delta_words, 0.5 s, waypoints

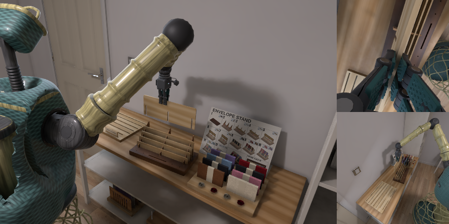R -9 625 1366, -1 100 0, -50 0 -87, 6. Base. Camera 1744, 1 45 89, 100 -3 0

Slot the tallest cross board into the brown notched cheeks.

R right 8 down 116 near 10 tipnear 1 tipright 1 close 6 B500500500
